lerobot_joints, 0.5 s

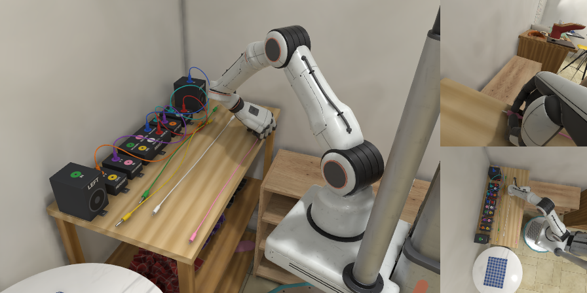R joints 20 44 89 -67 86 147, 534 -370 838, 12 -40 -91, -95 -32 1, 0, tips 24 53 154, 27 78 156, 9 62 98, -14 57 87, -30 57 78. Torso joints 503. Base. Camera -112 773 1620, 50 -67 -55, -80 -60 1
{"j1.pos": 20.1, "j2.pos": 44.2, "j3.pos": 89.4, "j4.pos": -67.5, "j5.pos": 86.3, "j6.pos": 147.4, "grip.pos": 0, "thumb_x.pos": 24.1, "thumb_y.pos": 52.8, "thumb_z.pos": 153.8, "index_x.pos": 26.8, "index_y.pos": 77.7, "index_z.pos": 156.0, "middle_x.pos": 9.3, "middle_y.pos": 61.9, "middle_z.pos": 97.5, "ring_x.pos": -13.8, "ring_y.pos": 57.2, "ring_z.pos": 87.2, "little_x.pos": -29.9, "little_y.pos": 57.2, "little_z.pos": 78.3, "t1.pos": 502.9, "forward.pos": 0.0, "left.pos": 0.0, "turn_left.pos": 0.0}

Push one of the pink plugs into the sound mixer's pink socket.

{"j1.pos": 19.6, "j2.pos": 40.2, "j3.pos": 90.6, "j4.pos": -67.7, "j5.pos": 86.4, "j6.pos": 140.8, "grip.pos": 0, "thumb_x.pos": 27.0, "thumb_y.pos": 69.7, "thumb_z.pos": 145.9, "index_x.pos": 29.1, "index_y.pos": 62.7, "index_z.pos": 147.2, "middle_x.pos": 9.4, "middle_y.pos": 62.9, "middle_z.pos": 89.8, "ring_x.pos": -14.6, "ring_y.pos": 58.9, "ring_z.pos": 79.6, "little_x.pos": -30.3, "little_y.pos": 59.3, "little_z.pos": 72.5, "t1.pos": 502.8, "forward.pos": 0.0, "left.pos": 0.0, "turn_left.pos": 0.0}
